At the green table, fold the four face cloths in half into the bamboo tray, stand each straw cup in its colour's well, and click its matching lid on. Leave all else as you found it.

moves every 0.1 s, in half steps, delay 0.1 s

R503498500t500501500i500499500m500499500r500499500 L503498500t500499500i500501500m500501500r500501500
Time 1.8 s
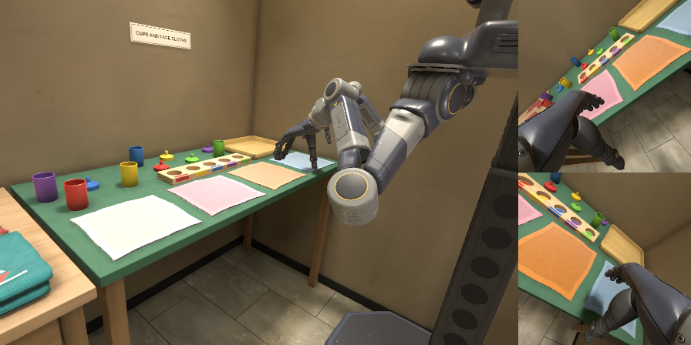C519 R568557551500600500423500564096t515488623i521606624m504606625r487607622l472604602e638564522 L536557461500600500577500436096t515512623i521394624m504394625r487393622l472396602e553550379

R497500503t500509501i500491501m500491500r500491500l500493504 L498500510t500491501i500509501m500509500r500509500l500507504
R487500506t500512501i500487501m500488500r500488500l500491505 L490500528t500488501i500513501m500512500r500512500l500509505
R477502510t500515501i500486501m500488500r500488500l501491504 L483500544t500485501i500514501m500512500r500512500l501509504
R474502513t500513500i500488500m500488500r500488500l501490504 L480502553t500487500i500512500m500512500r500512500l501510504
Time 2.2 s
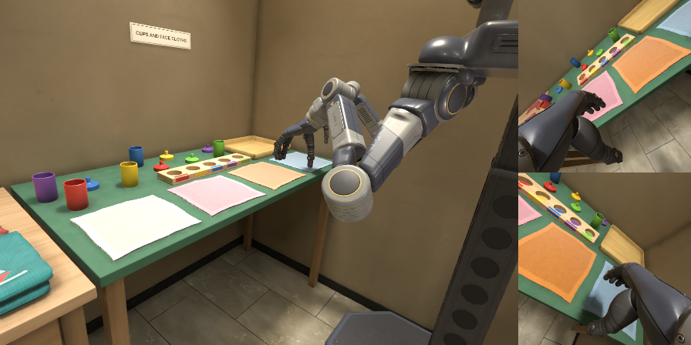C519 R566557552500600500423500564082t515498624i521594625m504596625r487596622l472597606e637564522 L534557465500600500577500436082t515502624i521406625m504404625r488403622l472403606e551550382

R472504514t500512500i500489500m500488500r500488500l500492502 L477506555t500488500i500511500m500512500r500512500l500508502
R470506514t500512500i500490500m500488500r500488500l500491501 L476508560t500488500i500511500m500512500r500512500l500509501
R467510514t500505500i500496500m500494500r500495500 L474510564t500495500i500505500m500506500r500506500e471484545
R467514514t500503500i500495500m500495500r500495500l500495500 L472514568t500497500i500504500m500505500r500505500l500505500e472484547
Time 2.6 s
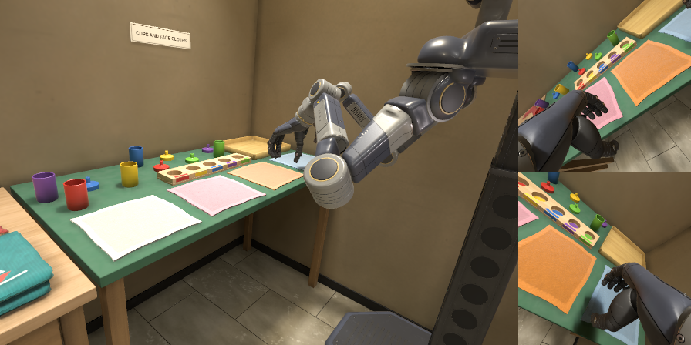C519 R558559555501600500423501564051t515514624i521580626m504581625r488581622l473584609e633561524 L528559479501600500577499436051t515486624i521421626m504419625r488419622l473416609e542546394

R467518517500500503500t500498500i500499500m500499500r500496500l500495500 L471518569t500502500i500501500m500501500r500504500l500505500e477488550
R467520517t500508499i500495499m500497499r500497500 L471520569503500500500t500493499i500505499m500502499r500503500e483492550
R467522514t500503500i500499500m500498500 L469522568t500497500i500501500m500502500e486492547
R468524512499500501500t500508499i500495499m500497499 L468526566t500492499i500505499m500503499e489492548
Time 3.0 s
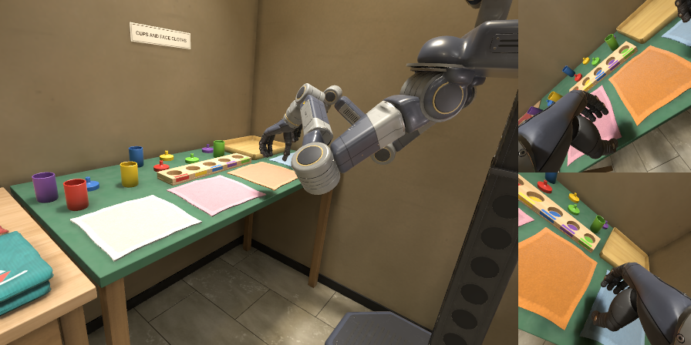C519 R550564559500600499423500564044t515518624i521576625m504578625r488578622l473580609e631559525 L521564495501600500577499436044t515482624i521424625m504422625r488422622l473420609e537543405

R470526514t500498500i500501500m500499500 L467528565t500501500i500499500m500501500e492492548
R471528513 L470528562503500500500e493492546
R472530511 L471530558m500500501
R477532510500500503500 L470534554
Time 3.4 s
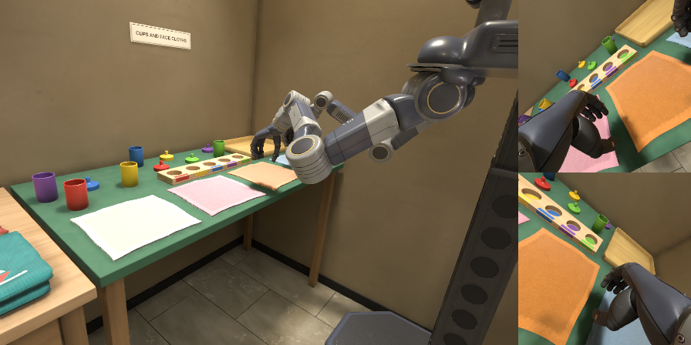C519 R543571562500600499423501564045t515517624i521577625m504577625r488578622l472579609e628557525 L513571509502600501576499436044t515482624i521424625m504423625r488422622l473421609e536542416

R478538509 L472538547
R483544508 L476542543503500500500
R484544506499500501500 L478544538
R486542505 L480542534
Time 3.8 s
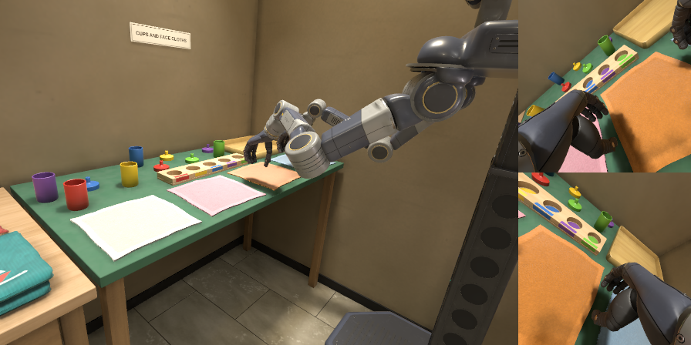C519 R538580564499600498423501564045t515517624i521577625m504577625r488578622l472579609e628557524 L507580519502600502576500435044t515483624i521424625m504423626r488422622l473421609e537542424

R488538505 L483540526
R493534504 L485536522503500500500
R496524501 L491522514
L500508506
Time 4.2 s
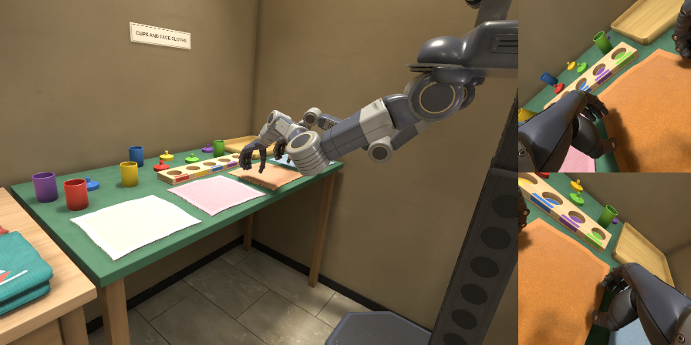C519 R536587565499600497423501564045t515517624i521577625m504577625r488578622l472579609e628558524 L504587524502600502576500435044t515483624i521424625m504423626r488422622l473421609e538542428

hold
L501498499
hold
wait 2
L503496497
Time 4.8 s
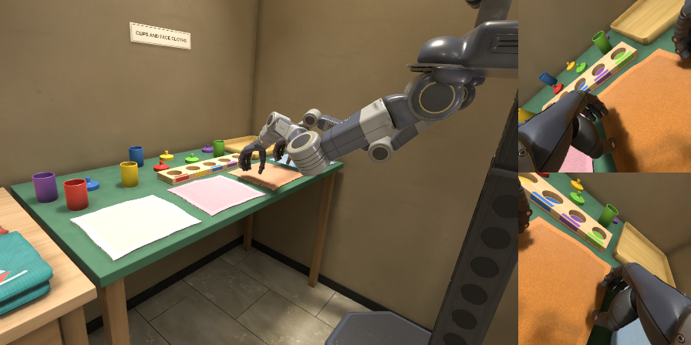C519 R536588565498600498423500564045t515517624i521577625m504577625r488578622l472579609e628558524 L504588525502600503576500435044t515483624i521424625m504423626r488422622l473421609e538542429

R504496499 Le494492503
hold
hold
R501500499
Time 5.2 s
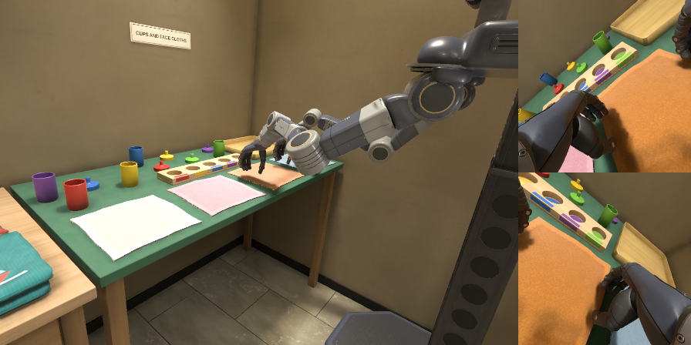C519 R536587565498600498423500564045t515517624i521577625m504577625r488578622l472579609e628558524 L504588525502600503576500435044t515483624i521424625m504423626r488422622l473421609e538542428

R501508499 L503506500
R501516499 L501514499
R501522499 L501522499
R500522497 L501524499
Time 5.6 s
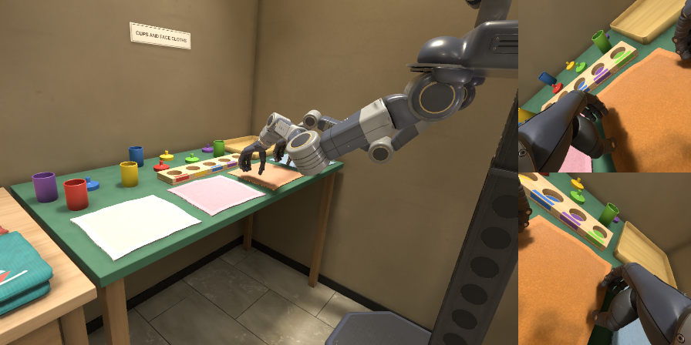C519 R536590565498600497423500564045t515517624i521577625m504577625r488578622l472579609e629559523 L504590525502600503576500435044t515483624i521424625m504423626r488422622l473421609e539543428

R500522497 L501522499
R501518499 L500518500
R504510499 L501510499
hold
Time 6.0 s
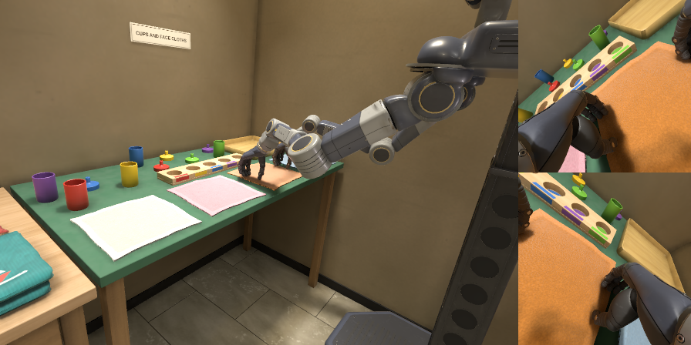C519 R536595564499600497423500564045t515517624i521577625m504577625r488578622l472579609e629559522 L504595525502600503576500435044t515483624i521424625m504423626r488422622l473421609e540544429

hold
R501502499 L501502499
R500506500 L501506499
hold
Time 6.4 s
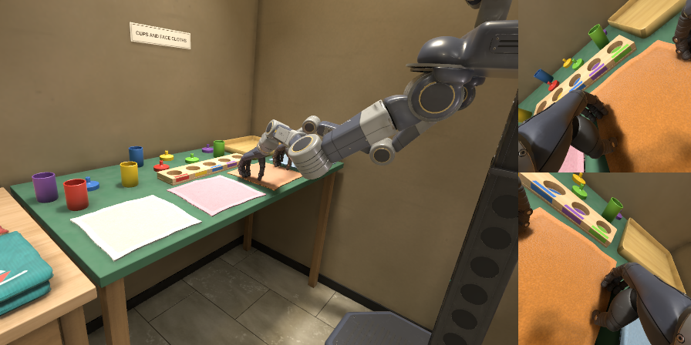C519 R536595564498600498423500564045t515517624i521577625m504577625r488578622l472579609e629559522 L504595525502600503576500435044t515483624i521424625m504423626r488422622l473421609e540544428

hold
Rt500504501i500496501m500497501r500496500l500495500 Lt500496500i500504500m500504500r500504500l500505500
Rt500505500i500496500r500495500l500494500 Lt500495500m500505500r500505500l500506500
Ri500495500m500496500r500495500l500494500 Li500504500m500505500r500505500l500506500
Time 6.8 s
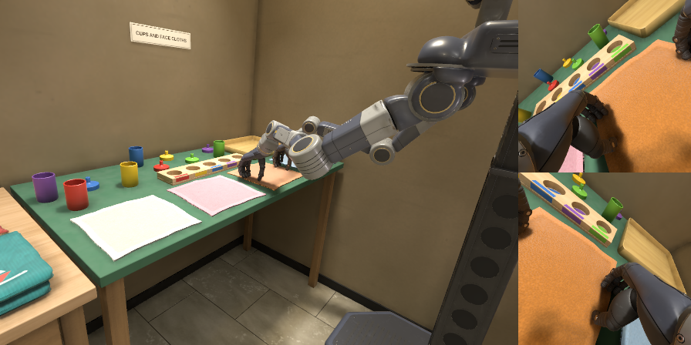C519 R535595565498600498423500564042t515518625i521574626m504575625r488575622l472575609e629559522 L504595525502600503576501435041t515481624i521426625m504424626r488426622l472425609e540544429

Rt500506500i500494500m500495500r500495500l500495500 Lt500496500i500504500m500506499r500505500l500505500
Ri500495500m500495500r500495500l500494500 Lt500496500i500504500r500505500l500506500
Rt500505500i500494500m500495500r500495500l500495500 Li500504500m500506499r500505500l500505500
Rt500506500i500494500m500494500r500495500l500495500 Lt500496500i500504500m500505500r500505500l500505500
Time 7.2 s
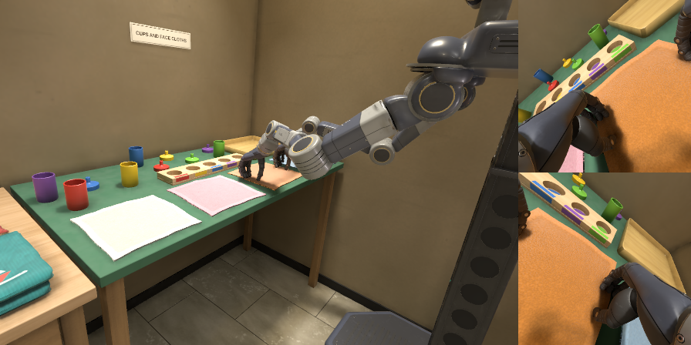C519 R535595565498600498423500564033t515522625i521569626m504572626r488568622l472568609e629559522 L504595525502600503576501435033t515478624i521430625m504429625r488432622l472432609e540545429

Rt500506500i500494500m500494500r500495500l500495500 Lt500495500i500505500r500505500l500505500
Rt500506500i500493500m500494500r500495500l500495500 Li500505500m500505500r500505500l500505500
Rt500506499i500493499m500493499r500494500l500495500 Lt500495500i500505500m500505500r500505500l500505500
Rt500507499i500492499m500493499r500494500l500495500 Lt500494500i500505500m500505500r500505500l500505500
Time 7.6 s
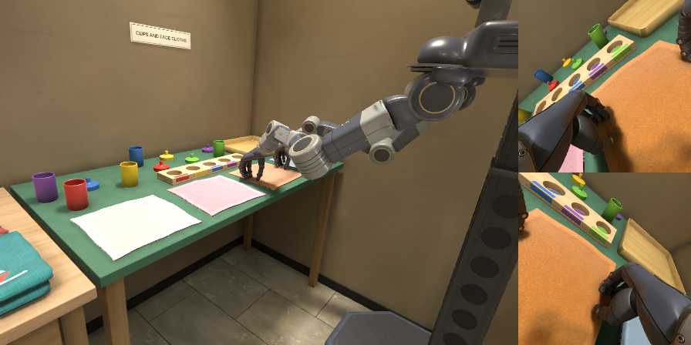C519 R535595565498600498423500564022t515528625i521562626m504567626r488562622l472562609e629559522 L504595525502600503576501435026t515475625i521435626m504432626r488438622l472438609e540544429

Ri500493499m500493499r500494500l500495500 Lt500494500i500506500m500506500r500505500l500505500
Rt500505500i500494500m500494500r500494500l500495500 Lt500493500i500506500m500506500r500505500l500505500
Rt500505500i500494500m500494500r500494500l501495500 Lt500493499i500507499m500507499r500505500l500505500
Rt500506500i500493500m500494500r500494500l501495500 Lt500492499i500508499m500507499r500506500l501505500
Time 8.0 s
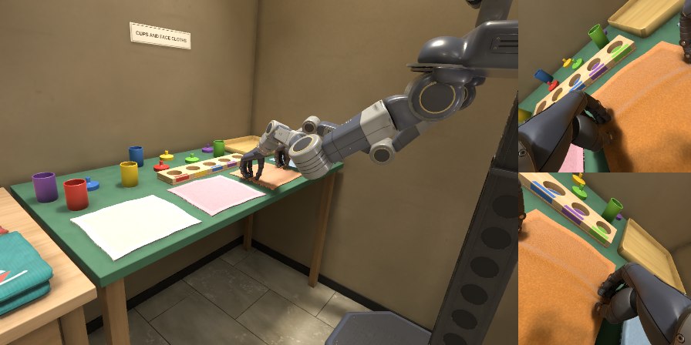C519 R535595565498600498423500564013t515531625i521557626m504561626r488555622l472557609e629559522 L504595525502600503576501435018t516471625i521439626m504437626r488444622l472443609e540544429

Rt500508500i500492499m500494500r500494500l500495500 Lt499492499i500508499m500507499r500506500l501505500
Rt500508499i500493498m500494499r500495499l500495500 Li500506500m500505500r500506500l500505500
Rt500503499m500493499 Lt499494500i500506500m500505500r500505500l500504500
Ri499498499m500493499 Lt500499499i500507499m500505500
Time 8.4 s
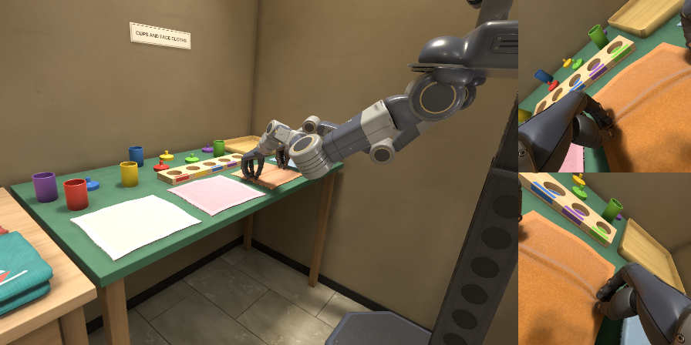C519 R535595564498600498423500564004t515532626i521548625m504554626r487548621l472550609e629559522 L504595525502600503576501435005t515466625i521447626m504445626r487452622l472450609e540544429

Rm500494499r500499500 Li500507498m500506500
Rt501513497i499496499m500497499 Li500503499m500506500
Rt503529490i499489495m501494496 Lt499495499i500502499m500504499
Rt505542481i498481491m501490494 Lt501480494i499509496m500504497
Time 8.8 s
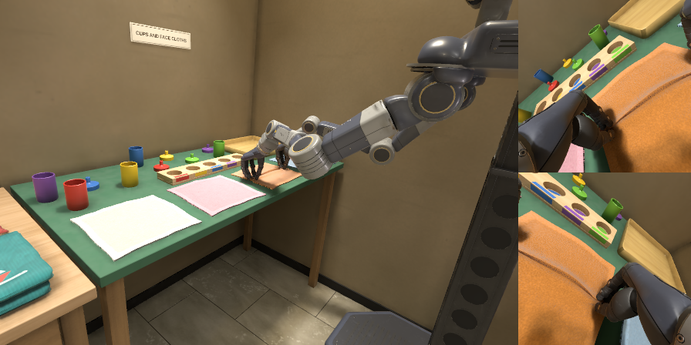C519 R535595565498600498423500564002t515533625i522548625m504551626r487547621l472549609e629559522 L503595525502600503576501435003t516469625i521452625m504450626r488453622l472451609e540544429

Rt506545476i496478488m501489493 Lt503465486i498516492m501508494
Rm501489494 Lt505456478i497521489m501510494
R504508499
hold
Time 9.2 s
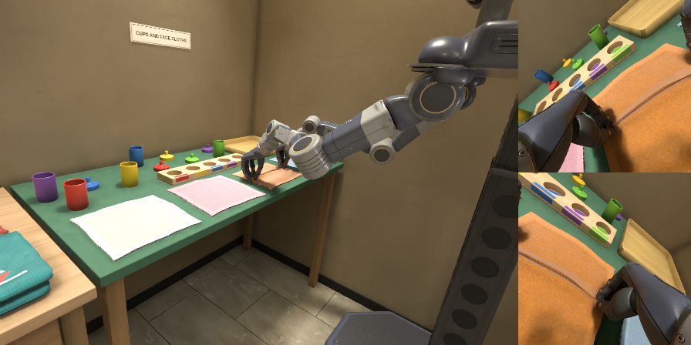C519 R535595564498600498423500564000t514535625i522548625m502550625r487547621l472549609e629559522 L504595525502600503576501435000t515464625i521450625m505450625r488453622l472451609e540544429

Li497524487m499511494
Lt505460478
hold
Lt505460478
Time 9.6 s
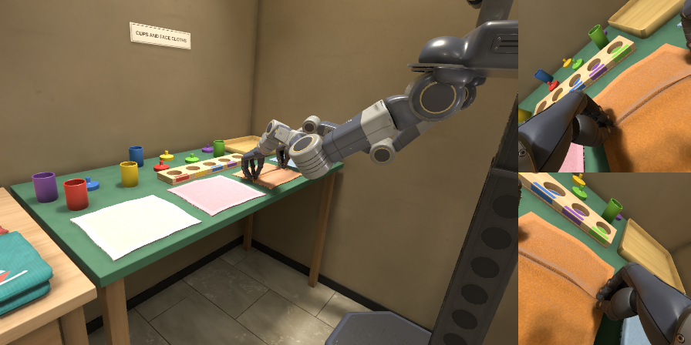C519 R535595564498600498423500564000t514535625i522548625m502550625r487547621l472549609e629559522 L504595525502600503576501435000t516462624i522449626m502453624r488453622l472451609e540544429

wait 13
R503500500 L501500499
R503492500 L501490499
R503484500t507540478 L499482499
R506478500t507531482 L500476497t506472483i496523488
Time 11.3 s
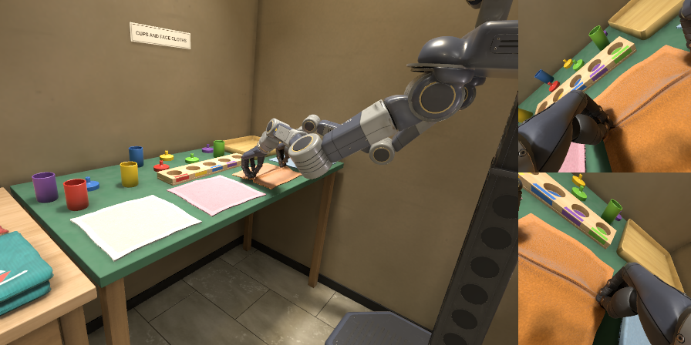C519 R535593565498600497423500564000t513547621i521544623m501552626r487547621l472549609e629559523 L504593525502600503576500435000t514451621i522451625m503455623r488453622l472451609e539544429

R504468499 L501468499m502506497
R503466497 L503466500500500500500
R501468499 L501468499t506473483
R501472499m504487493 L501472499m501507496e490484504
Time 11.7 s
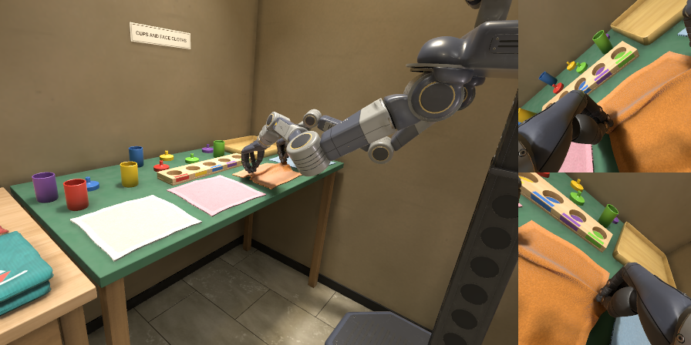C519 R536587564498600498423500564000t512548621i521544623m501552626r487547621l472549609e628558523 L504586525502600503576500436000t514451621i522451625m504455623r488453622l472451609e538542429

R500476500 L501476499t504481490i497514493m501503498r500496500l500496500
R501480499 L501480499t504478487i497516491m500504497
L503488500t504476487i496518491
R503496500 Lt503483490i498515493m499502498
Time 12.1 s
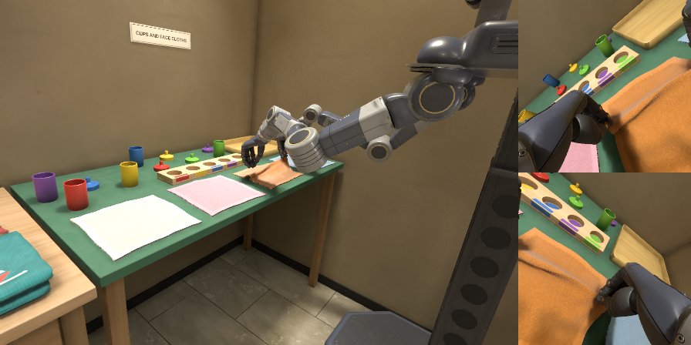C519 R536583564498600498423500564000t513548621i521544623m501552626r487547621l472549609e627557524 L503582525502600503576500436000t514450621i522449626m504454623r488450622l472448609e537540429

Lt502492495i499510496m499500500
Lt500501499i497503499m500498502
Lt499512503i497496502m500497502
R501498499 Lt499511503i499497501
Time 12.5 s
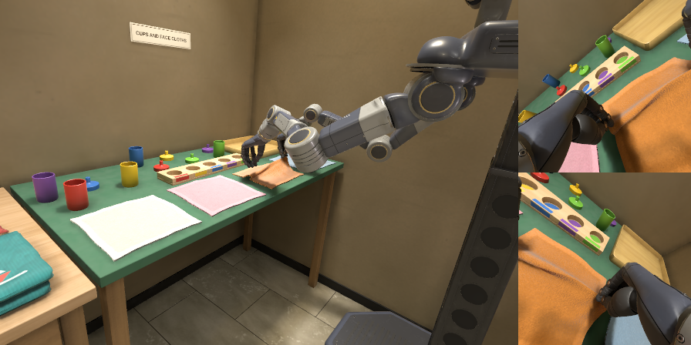C519 R536583565498600498423500564000t513548621i521544623m501552626r487547621l472549609e627557524 L504582525502600503576500436000t514448618i523452625m503453624r488449622l472447609e537540429

R501500499 L503500497t499511503i501498501m500497502r500499500l500499500
R504508496499500501500 L503504497t498520505i503489503m499488504r499489502l498490502
R507516496 L506508497t498537505i504469504m499468505r499474502l497474503
R507522496500500503500 L507510496t497547504i502457502m499458503r500465500l501469500
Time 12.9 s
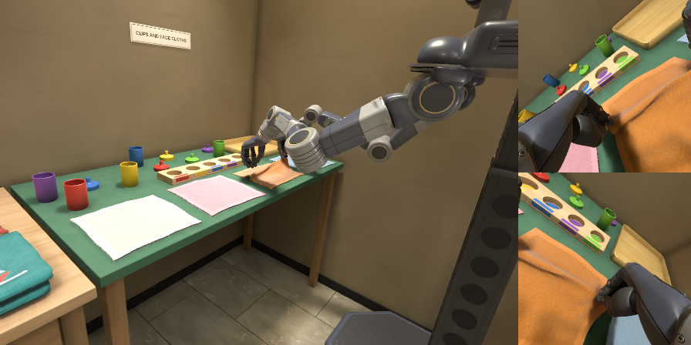C519 R536584564498600497423500564000t513548621i521544623m501552626r487547621l472549609e628558524 L504583525502600503576500436011t513466622i526439628m502440628r487437624l470435612e537540428

R509524495 L507512496503500500500t499536500i500466499m501469499l502472496
R509522495 L506510497t501519499i498484499m501483497r501487498
R507518496 L506508497i497491498r500492498l500490497
R506510497 Lt502501501i498494498r500495499
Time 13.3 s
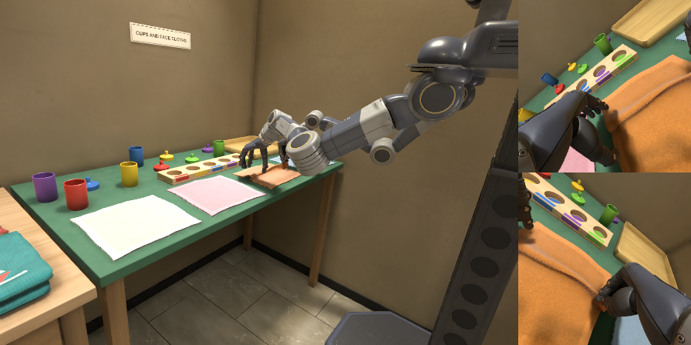C519 R537589563497600497423500564000t513548621i521544623m501552626r487547621l472549609e630560522 L505586524502600504576501435076t513500623i524411629m503408626r487411622l472408608e538542427

Li498495498
Li499496498
Li499496498m501500500
Rt507528483i497483490m504488493r500501500 Li500496498
Rt505513494i499497498m502498497r499511503l497510503 L503502500t501499501i500497497
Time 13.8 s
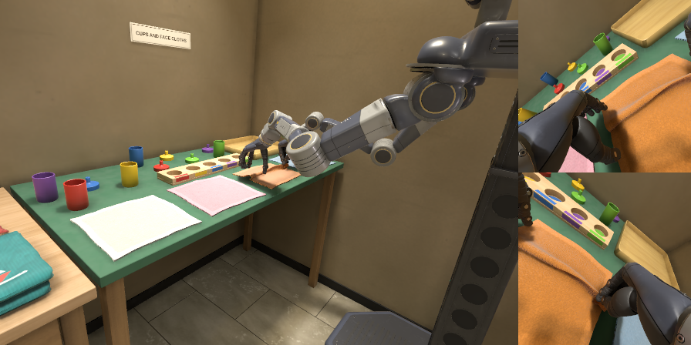C519 R538590563497600497423500564000t513548621i521544623m501552626r487547621l472549609e631560522 L505586524502600504576501436076t514500624i521410628m503407626r487408622l472407608e538542427

Rt502481503i501523504m501522501r498526503l496528503 L503504500
R501500499t503462504i501545503m499535500r497541500l499537500 L501506499
Rt502455503i501543501r500529499l504529497 L501506499
Rt501469500i499525498r503515498l503517495 L504506499
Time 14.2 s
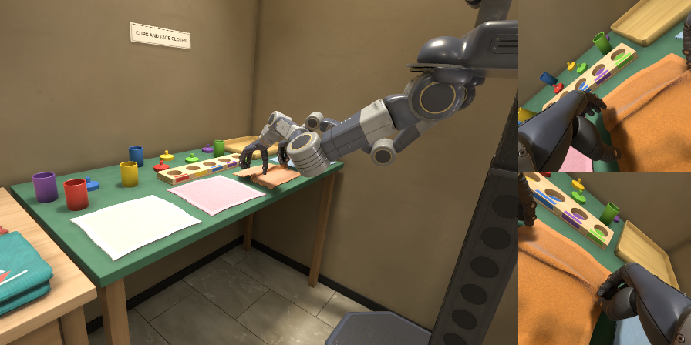C519 R538590563497600497423500564040t514523625i522576628m504579627r485580624l469582611e631560522 L505587524502600504576501436076t515499625i521408625m504407626r487408622l472407608e538543427

Ri499509498m500509499r503508498l502509497 L504506499
Rm500505499 L503506500
Rr500504499l501501500 L500506500
Rl501500500 L503504500
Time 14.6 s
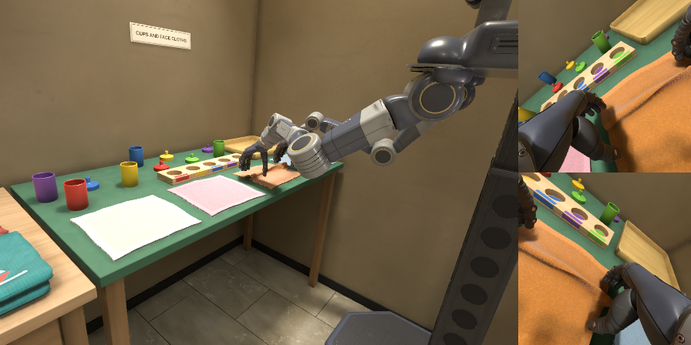C519 R538590563497600497423500564076t515501624i521592625m504592626r488592622l472595607e631560522 L505589524502600504576501436076t515499625i521407625m504407626r487408622l472407608e539544427

L501504499
hold
hold
hold
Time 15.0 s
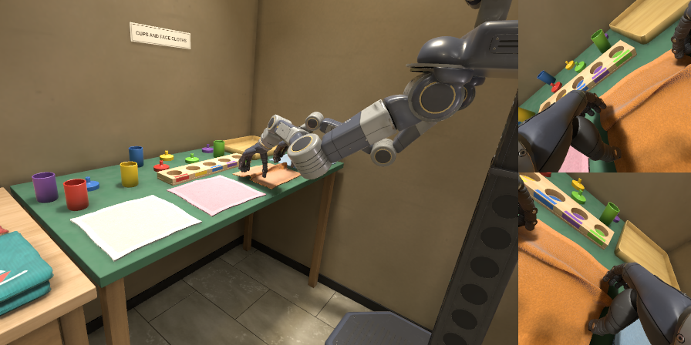C519 R538590563497600497423500564076t515501624i521592625m504592625r488593621l473594607e631560522 L505590524502600504576501436076t515499625i521407625m504407626r487408622l472407608e539544427

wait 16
R501504499 L503504500
R501512499 L503512500
R503518497501500501500 L503518497
R503518497 L503518497
R503516497 L501516499
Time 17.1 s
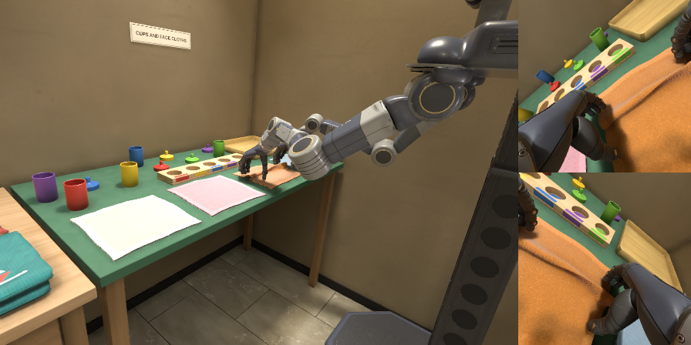C519 R538593563496600497423499564076t515501624i521592625m504592625r488593621l473594607e632561521 L505593524503600504576500435076t515499625i521407625m504407626r487408622l472407608e540545427

R503514497 L501512499501500501500
R501508499 L501506499
hold
hold
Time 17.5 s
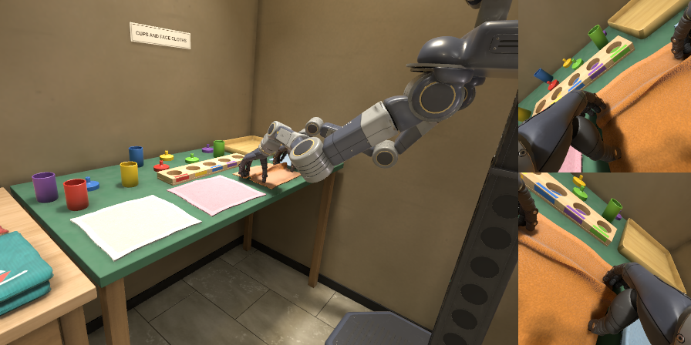C519 R538595563496600498423498564077t515501624i521592625m504592625r488593621l473594607e632562521 L505595524502600504576501435076t515499625i521407625m504407626r487408622l472407608e541546427

Rt500505500i500495500m500496500r500495500l500496501 Lt500497500i500504500m500504500r500504500l501504501
Rt500513500i500487500m500488500r500488500l500489502 Lt500489500i500512500m500512500r500512500l501512501
Rt500513500i500487500m500488500r500488500l500490501 Li500512500r500512500l500513501
Rt500513500i500488500m500488500r500488500l500487500 Lt500489500i500512500m500512500r500512500l500509499
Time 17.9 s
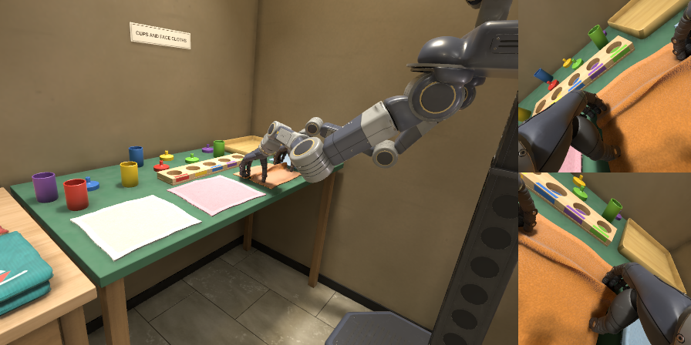C519 R538595563496600498423498564060t515508624i521581625m504585625r488582621l473584609e632562521 L505595524502600504576501435061t515493625i521417625m504415626r487418622l473419610e541546427

Rt500512500i500488500m500488500r500488500l500488500 Lt500490500i500512500m500512500r500512500l500510500
Rt500511500i500490500m500488500r500490500l500494500 Lt500490500i500512500m500513500r500510500l500505500
Rt500510500i500495500m500489500r500495500l500495500 L501502499t500490500i500505500m500512499r500505500l500505500
Rt500509500i500497500m500494500r500497500 Lt500489500i500504500m500507499r500503500l500503500
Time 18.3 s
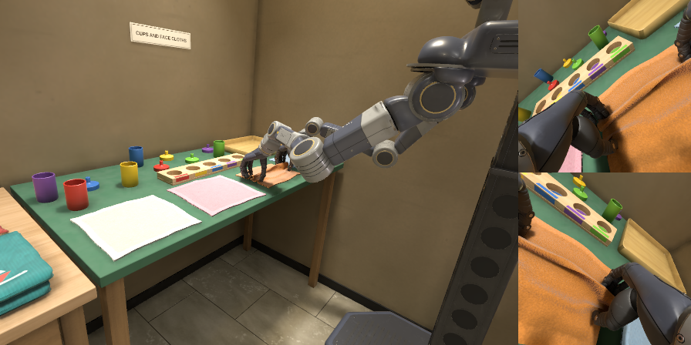C519 R538595563496600498423498564040t515517625i521570625m504574626r488571621l473574609e632562521 L505595524502600504576502435042t515485625i521430626m504425626r487429622l473426609e541546427

Rt500504500m500495500 Lt500493499i499505499r500506500l500507500
Rt500505500 Lt502478494i499515496m500508497r500508500l500508500
Rt501514497i499492498m500494498r500494500l500494500 Lt503466487i499521493m500513496r500507500l500507500
Rt502527492i499486496m500491497 Lt502474491i500515495m500510497
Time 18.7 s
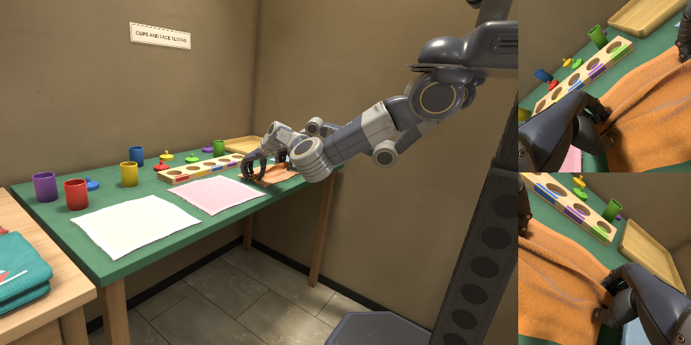C519 R537595563496600498423498564030t515524625i521567625m504570626r488567622l473570609e632562521 L505596524502600504576501436011t516465621i521441623m504436623r487437622l472435609e541546427

Rt502525492i499487496m500491497r500495500l500494500 Lt501490497i500508499m500505500r500504500l500504500
Rt501510497i500494499m500495499r500496500l500496500 Lt500496500i500506500m500502501r500504500l500504500
Rt500500501i500498500m500497500l500497500 Lt500499501i500505500r500504500l500504500
Rt500497501i500499500r500497500l500497500 Lt499499500m500503500r500505500l500505500
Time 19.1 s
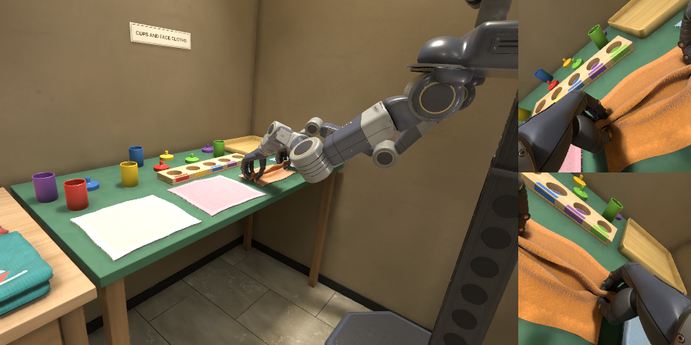C519 R537596563496600498423498564010t516538621i521560624m504565624r488562622l473564609e632562521 L505595524502600504576502436011t516466622i521442624m504438624r487442622l472440609e541546427

Rt500497501i500499500r500497500l500497500 Lt499500500i500504500m500503500
Rt500496501m500498500 Lt499501500i500503500
Rt499496502i500500501 Lt499501501m500502500r500502500l500501500
Rt499496501i500501501 Ll500501500
